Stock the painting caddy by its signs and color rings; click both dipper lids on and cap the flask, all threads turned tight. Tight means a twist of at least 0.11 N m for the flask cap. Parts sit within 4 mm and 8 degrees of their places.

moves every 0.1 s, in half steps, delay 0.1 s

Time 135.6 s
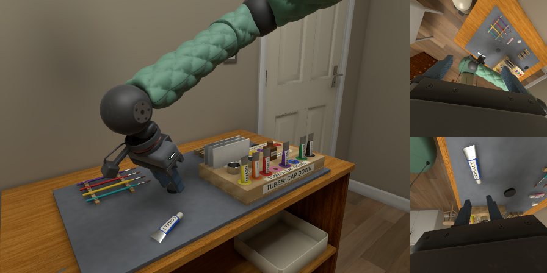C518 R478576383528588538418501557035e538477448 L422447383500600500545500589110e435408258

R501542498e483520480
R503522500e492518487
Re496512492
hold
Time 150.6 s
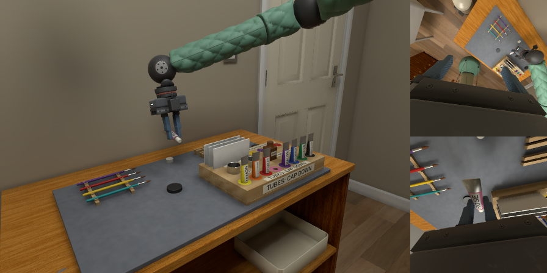C518 R477564451508599490578500562022e595466475 L423447384500600500545500589110e435408257

R599486476538492533500e608486515
R597488477538494533500e607492509
R601488475540494534500e605498503
R599486476540492534500e601500497
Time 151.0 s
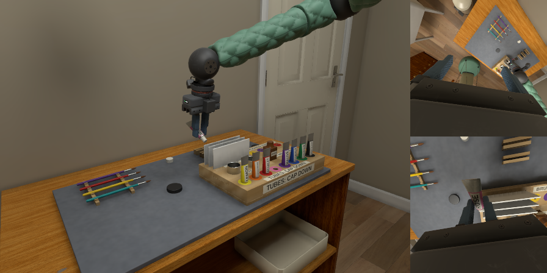C518 R498562446484597518575500566022e621463477 L423447384500600500545500589110e435409257

R598484475538492536500e598502492
R598482475538492536500e593502489
R597482472537494534500
R597482472537494537500
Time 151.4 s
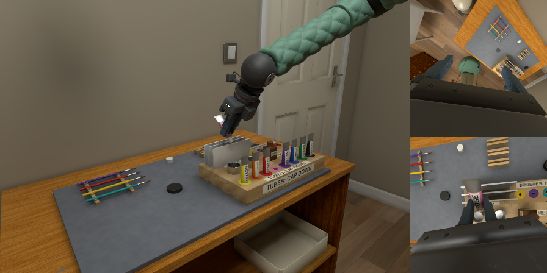C518 R518559441459581541572500570022e643462475 L423447384500600500545500589110e435409258

R597486472537492537500
R596490474537492537500
R593502474536494536500
R581518478529494531500
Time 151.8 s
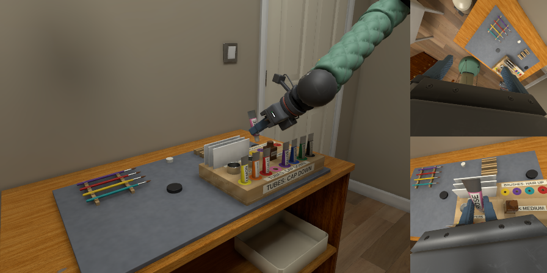C518 R538557436439555557568500573022e658463471 L423447384500600500545500589110e435409258

R557536483521496523500
R527548490512498511500e472532504
R506548495
R498536499
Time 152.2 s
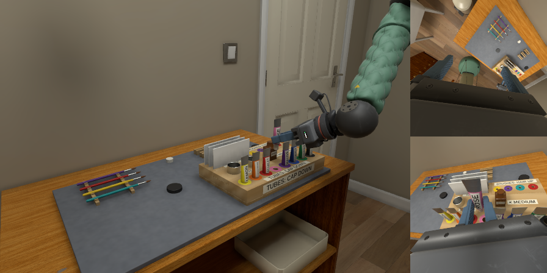C518 R548565433431539561566500575022e656468471 L423447384500600500545500589110e435409258

R502522497
R502508497
hold
hold
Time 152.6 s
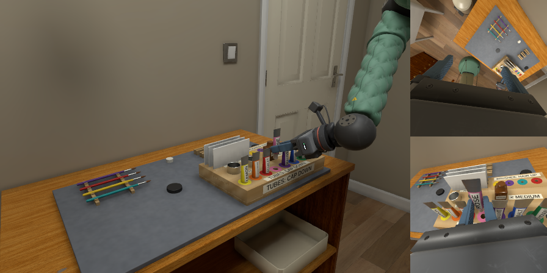C518 R548570433431539561566500575022e655470471 L423447384500600500545500589110e435409258

hold
R500514497
R501530496
R501532496
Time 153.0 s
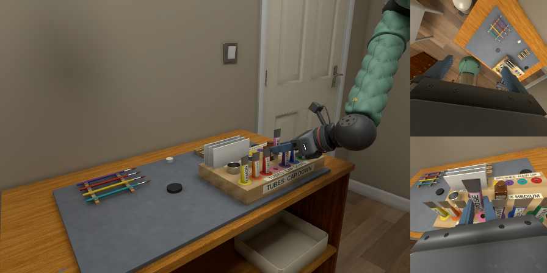C518 R548572433431540561566500575022e653473471 L423447384500600500545500589110e435409258

R501526496
R502520497498500499500
R502514497
R501512498
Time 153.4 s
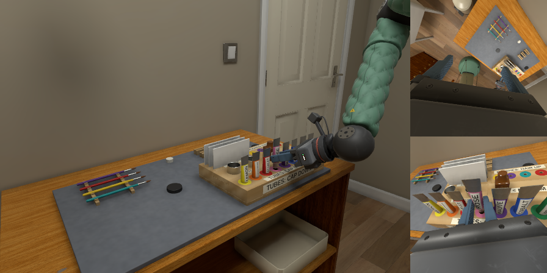C518 R548578433431540561566500575022e651475471 L423447384500600500545500589110e435409258

R500514497
R500516497
R500514497e480508503
hold
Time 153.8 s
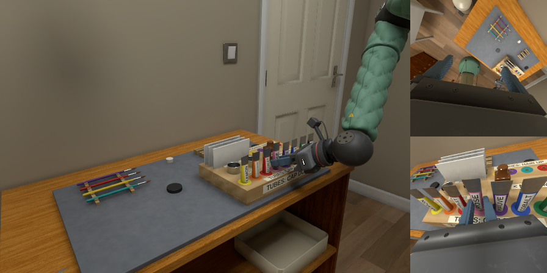C518 R548581433431540561566500575022e649477471 L423447384500600500545500589110e435409258

R501500498
hold
hold
R502498497500500500513
